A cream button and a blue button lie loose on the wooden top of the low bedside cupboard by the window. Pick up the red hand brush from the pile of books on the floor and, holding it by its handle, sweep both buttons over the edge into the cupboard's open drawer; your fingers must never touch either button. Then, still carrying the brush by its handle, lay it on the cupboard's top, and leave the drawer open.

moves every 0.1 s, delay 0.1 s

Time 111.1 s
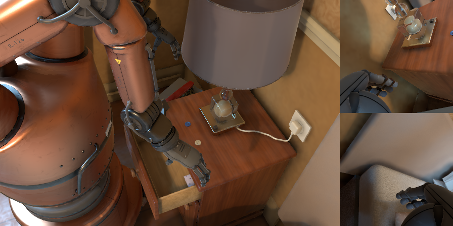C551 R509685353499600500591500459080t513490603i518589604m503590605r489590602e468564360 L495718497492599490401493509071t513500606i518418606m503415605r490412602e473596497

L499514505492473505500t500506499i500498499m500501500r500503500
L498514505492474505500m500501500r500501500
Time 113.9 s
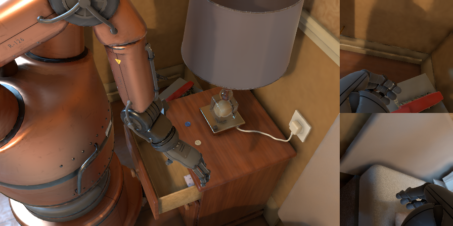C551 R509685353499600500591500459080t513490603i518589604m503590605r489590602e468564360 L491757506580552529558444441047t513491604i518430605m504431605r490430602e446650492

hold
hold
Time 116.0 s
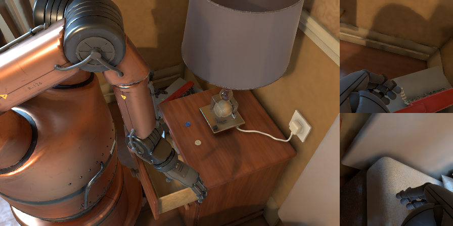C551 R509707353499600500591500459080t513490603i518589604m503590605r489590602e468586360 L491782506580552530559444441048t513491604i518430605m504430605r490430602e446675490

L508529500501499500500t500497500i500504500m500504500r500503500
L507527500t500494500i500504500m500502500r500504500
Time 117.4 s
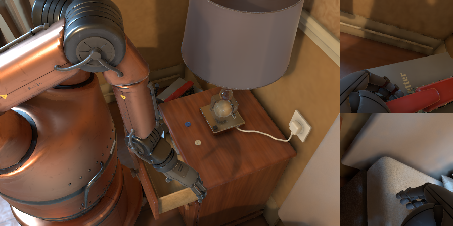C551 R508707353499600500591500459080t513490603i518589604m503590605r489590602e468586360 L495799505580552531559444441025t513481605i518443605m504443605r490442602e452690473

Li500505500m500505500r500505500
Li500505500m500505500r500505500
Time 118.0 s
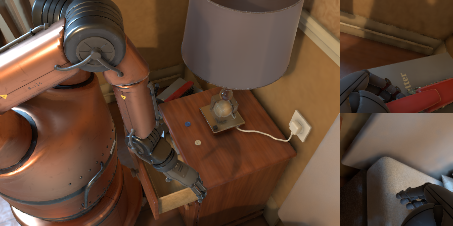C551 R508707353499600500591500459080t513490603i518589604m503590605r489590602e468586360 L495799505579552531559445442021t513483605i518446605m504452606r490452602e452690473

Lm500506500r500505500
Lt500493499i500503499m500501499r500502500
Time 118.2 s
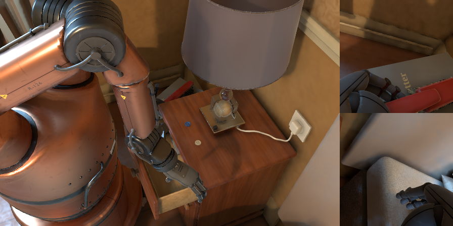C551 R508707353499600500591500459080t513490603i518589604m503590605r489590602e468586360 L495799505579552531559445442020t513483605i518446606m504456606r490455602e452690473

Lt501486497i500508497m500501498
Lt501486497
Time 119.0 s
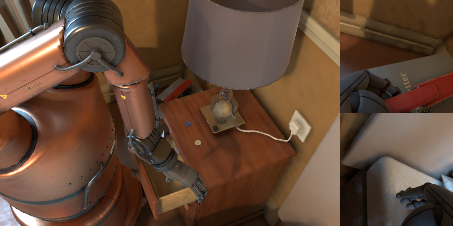C551 R508707353499600500591500459080t513490603i518589604m503590605r489590602e468586360 L495799505580552530559444441009t513475604i517448605m504458604r490456602e451690473

L495474499502507500500t501485495i500514495m500502499
L492459499503511499500
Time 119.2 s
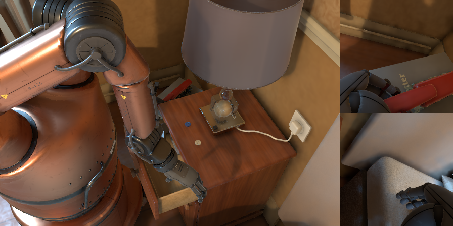C551 R509707353499600500591500459080t513490603i518589604m503590605r489590602e468586360 L494794505581552527556445438006t514472603i517448605m504459603r490456602e450685480

L490448498503514499500t500487496i499516494m500503499r500502500
L490444498503516499500t500487496m500503499
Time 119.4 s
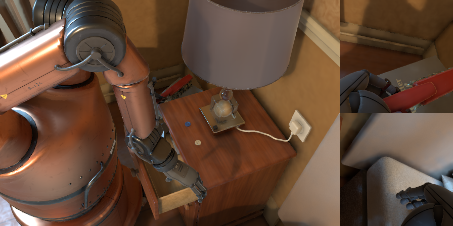C551 R508707353499600500591500459080t513490603i518589604m503590605r489590602e468586360 L492783504584551520549446432005t514472603i517448605m504460603r490457602e447675490

L491444498503517498500
L492449498502518498500e487456527
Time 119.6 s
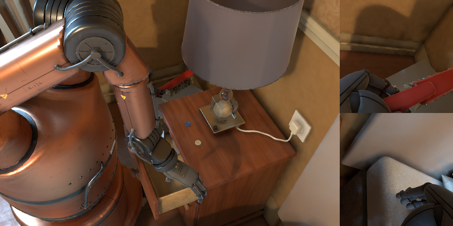C551 R508707353499600500591501459080t513490603i518589604m503590605r489590602e468586360 L490771504586551510540447425004t514472603i516448605m504461603r490458602e445665497

L493455498501520498500e487457522
L493460498501520499500e489461517
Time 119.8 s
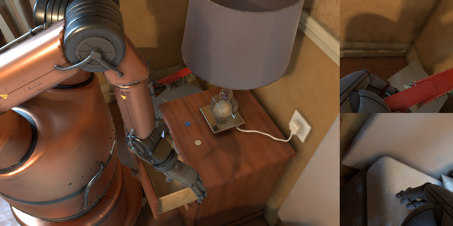C551 R508707353499600500591500459080t513490603i518589604m503590605r489590602e468587360 L489761503587550498529447420004t514472603i515448605m504461603r490458602e442655502

L494464499501520499500
L496468499501520499500
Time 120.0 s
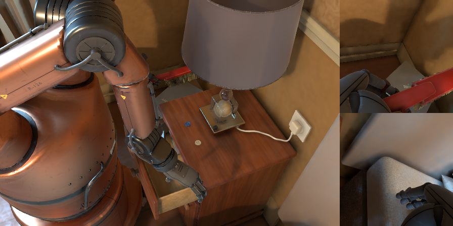C551 R508707353499600500591500459080t513490603i518589604m503590605r489590602e468587360 L487754502585550486517448417004t514472603i515448605m504461603r490458602e441647505

L497471499501520498500t499488496i501516494
L497473499501520499500
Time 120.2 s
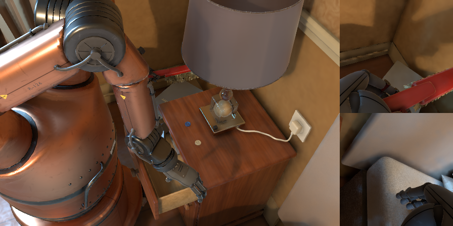C551 R508707353499600500591500459080t513490603i518589604m503590605r489590602e468587360 L487747501583550474504448415004t513472603i515448605m504461603r490458602e440640507

L497474499500520499500
L498476499500520499500
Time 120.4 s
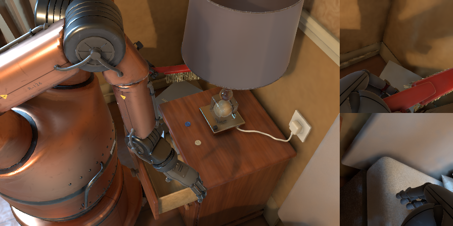C551 R508707353499600500591500459080t513490603i518589604m503590605r489590602e468587360 L486742501578549462491448415004t513472603i515449605m504461603r490458602e439633508

L498477498500520499500
L499478497500520499500
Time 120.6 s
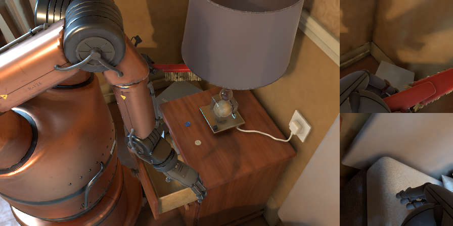C551 R508707353499600500591500459080t513490603i518589604m503590605r489590602e468587360 L485737500572549451479448417004t513472603i515449605m504461603r490458602e439628508

L500479496500520499500
L502480494500520500500
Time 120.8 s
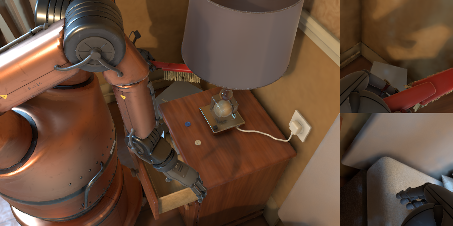C551 R508707353499600500591500459080t513490603i518589604m503590605r489590602e468587360 L485733499564549441467448421004t513472603i515449605m504461603r490458602e440623508

L503481492500520500500t498488496m500503498
L506482488500520499500
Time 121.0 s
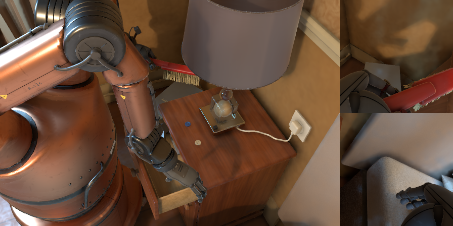C551 R508707353499600500591500459080t513490603i518589604m503590605r489590602e468587360 L485729497554550432456448427004t513472603i515449605m503461603r490458602e443619508

L508483485499520499500
L510486480499520499500
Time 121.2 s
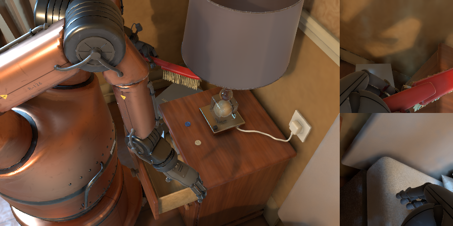C551 R508707353499600500591500459080t513490603i518589604m503590605r489590602e468587360 L487726493543550425445448434004t512471603i515449605m503461603r490458602e446616507

L513489475500520499500
L518493466500519500500
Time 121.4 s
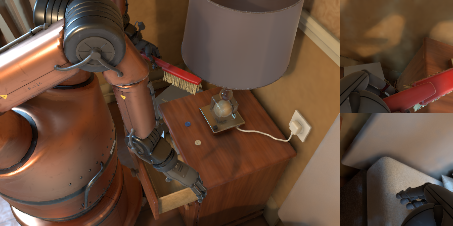C551 R508707353499600500591500459080t513490603i518589604m503590605r489590602e468587360 L489723488532550419436448443004t512471603i515449605m503461602r490458602e451614505

L523497460500518500500
L526502455499517499500
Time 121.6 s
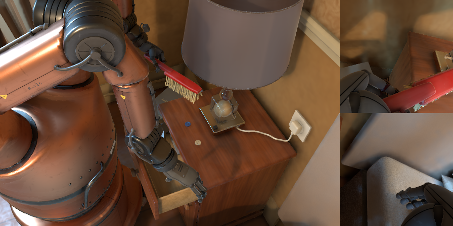C551 R508707353499600500591500459080t513490603i518589604m503590605r489590602e468587360 L493723480520550416429448452004t512471603i515449605m503461602r490458602e457613504

L527505455499515499500e524509493
L528507458499513499500e522510493
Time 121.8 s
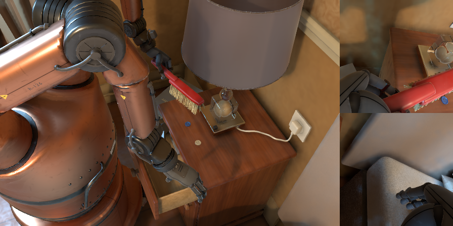C551 R508707353499600500591500459080t513490603i518589604m503590605r489590602e468586360 L499724470511549414424448461004t512471602i515449605m503461602r490458602e462614502

L528508463500510499500
L528511472500507500500
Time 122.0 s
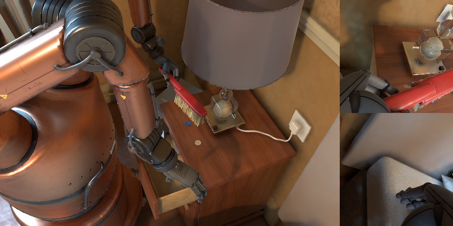C551 R508707353499600500591500459080t513490603i518589604m503590605r489590602e468587360 L504726462504550413421449467004t512471602i515449605m503461602r490458602e467617500

L528513479500505500500
L523512488
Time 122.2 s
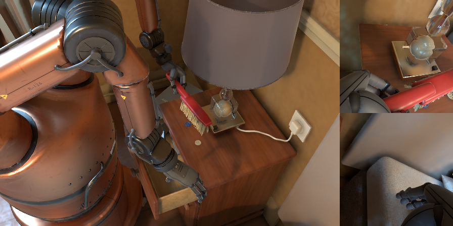C551 R508707353499600500591500459080t513490603i518589604m503590605r489590602e468587360 L510729457500550413420448470004t512471602i515449605m503461602r490458602e472620498

L518509494t499489497i501516494
L509505498
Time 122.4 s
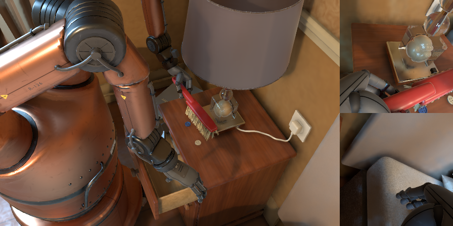C551 R509707353499600500591500459080t513490603i518589604m503590605r489590602e468587360 L514731455500550413420448470004t512472603i516449605m503461602r490458602e475623497

hold
L500499501
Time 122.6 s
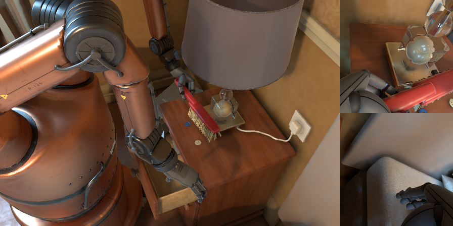C551 R509707353499600500591500459080t513490603i518589604m503590605r489590602e468587360 L515732455500550413420448470004t512472603i516449605m503461602r490458602e476624496

L500499501499500499500
L500499500
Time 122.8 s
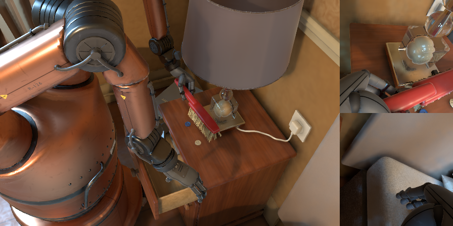C551 R508707353499600500591500459080t513490603i518589604m503590605r489590602e468586360 L515732455500550413420449470004t512472603i516449605m503461602r490458602e476624496

hold
hold
hold
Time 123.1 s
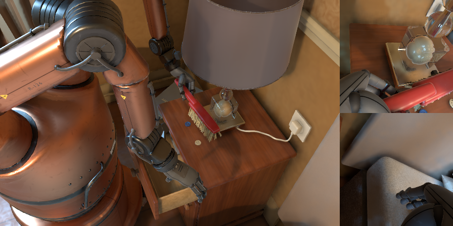C551 R508707353499600500591500459080t513490603i518589604m503590605r489590602e468587360 L515732455500550413419449470004t512472603i516449605m503461602r490458602e475624496

L499499500499500501500
L499500500500500502500
L499501500500500503500
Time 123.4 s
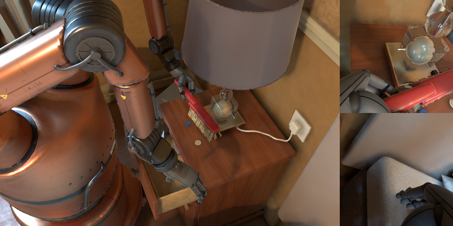C551 R508707353499600500591500459080t513490603i518589604m503590605r489590602e468587360 L515732455500549413420447471004t512472603i516449605m503461602r490458602e476623496

L499502500500500504500
L499502500500500503500
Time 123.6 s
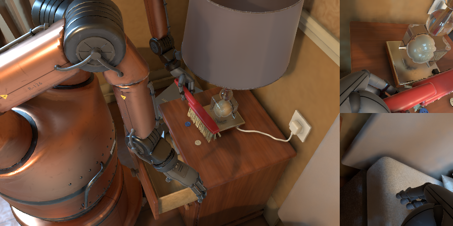C551 R508707353499600500591500459080t513490603i518589604m503590605r489590602e468587360 L515732455498550413422445470004t512472603i516449605m503461602r490458602e477623495

L499503499500500502500
L498504499500500502500
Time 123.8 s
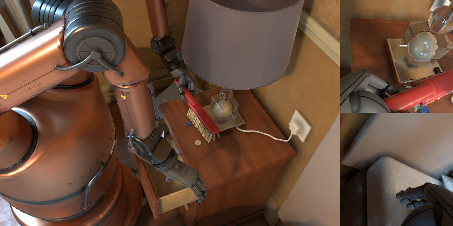C551 R509707353499600500591500459080t513490603i518589604m503590605r489590602e468587360 L514733455497550414423444470004t512472603i516449605m503461602r490458602e478623495

L499504499
L500505500
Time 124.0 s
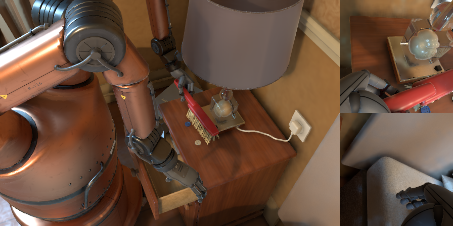C551 R508707353499600500591500459080t513490603i518589604m503590605r489590602e468587360 L514734455496551414424443470004t512472603i516449605m503461602r490458602e479624494

L500505500499500500500
L500505500
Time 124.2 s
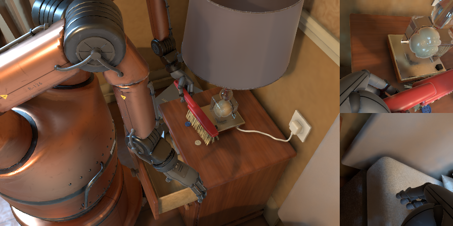C551 R508707353499600500591500459080t513490603i518589604m503590605r489590602e468587360 L514735455496550414424442470004t512472603i516449605m503461602r490458602e479625494

L500504500
L499504500
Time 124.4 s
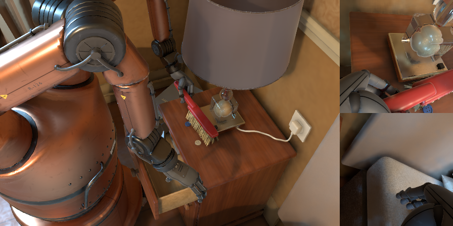C551 R508707353499600500591500459080t513490603i518589604m503590605r489590602e468587360 L514736455496550414424442470004t512472603i516449605m503461602r490458602e479626494

L499505500
L500506500
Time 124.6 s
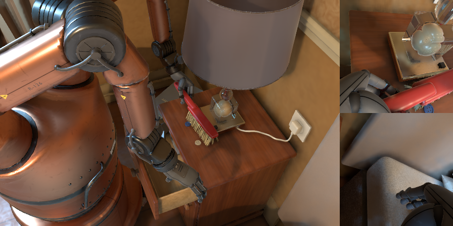C551 R508707353499600500591500459080t513490603i518589604m503590605r489590602e468586360 L514737455496550414424442470003t511472603i516450604m503462602r490458602e479627494

L500497500t499488497i501512496m501499501
Lt499487496i501512496m500500501r500502500
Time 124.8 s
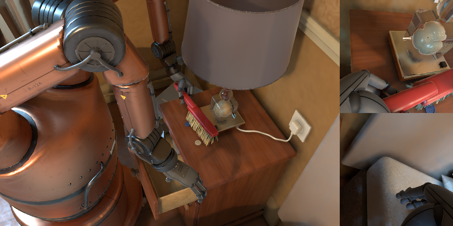C551 R508707353499600500591500459080t513490603i518589604m503590605r489590602e468587360 L514738455496550413424442470001t510472603i516453604m503463601r490458602e479627494

hold
hold
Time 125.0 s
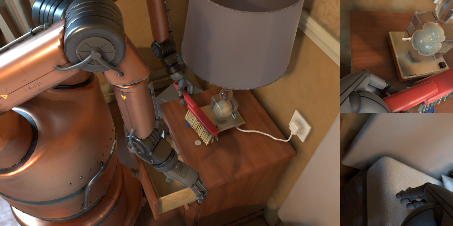C551 R508707353499600500591500459080t513490603i518589604m503590605r489590602e468587360 L514737455496550414424442470001t510471603i518452604m504462603r490459602e479627494

Lt501488496i499511495m500501499
L500499500
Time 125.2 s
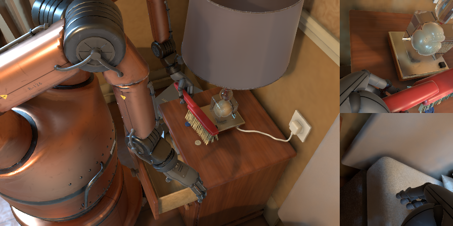C551 R508707353499600500591500459080t513490603i518589604m503590605r489590602e468587360 L514737455496550414424442470001t510471603i518452604m503462603r490460602e479627494

L498499499500500500500
L493499496502500500500
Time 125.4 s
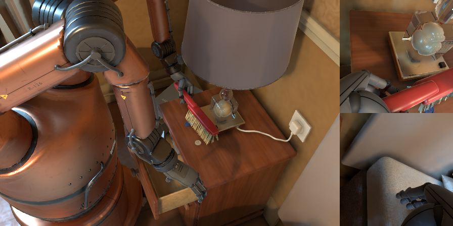C551 R508707353499600500591500459080t513490603i518589604m503590605r489590602e468587360 L514737455496550414424442470001t510471603i518452604m503463602r490460602e479627494

L487498493502500501500
L482498492
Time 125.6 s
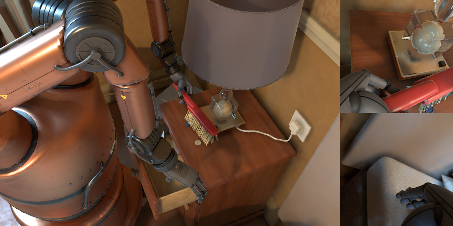C551 R509707353499600500591501459080t513490603i518589604m503590605r489590602e468587360 L512737454496552415425442469001t510471603i518452604m503462602r490460602e478626495

L480499492
L479499491
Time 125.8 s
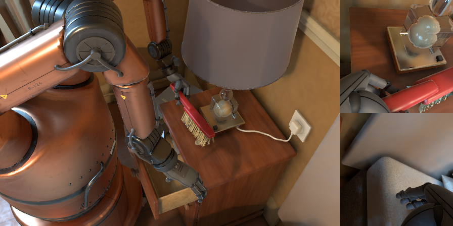C551 R508707353499600500591500459080t513490603i518589604m503590605r489590602e468587360 L508737453495552415425442468001t510471603i518452604m503462602r490460602e475626496

L478499491t502488496i499512496
L478499491e484502509
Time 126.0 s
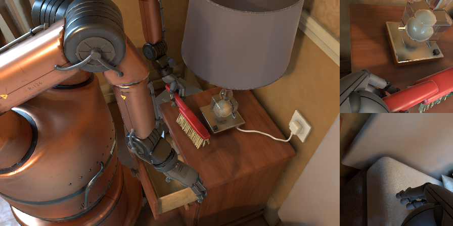C551 R508707353499600500591500459080t513490603i518589604m503590605r489590602e468587360 L504737451495552415425442468001t510471603i518452604m503462602r490460602e473626498

L478499491e485503508
L478499491e486503507
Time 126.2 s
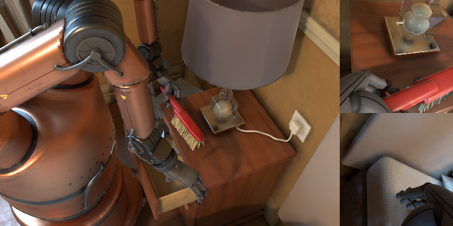C551 R509707353499600500591500459080t513490603i518589604m503590605r489590602e468587360 L499737449495552415425442468001t511471603i517452604m503463602r490460602e469627500

L478500491e488502506
L478500491e490502505
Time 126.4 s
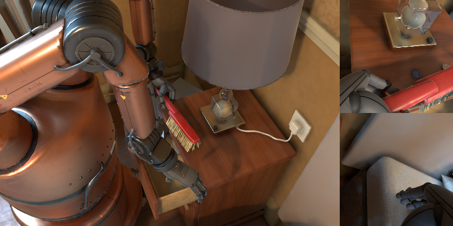C551 R508707353499600500591501459080t513490603i518589604m503590605r489590602e468586360 L494737447495552415425442468001t511471603i517452605m503463602r490460602e467627501

L480499492e490504504
L484499493
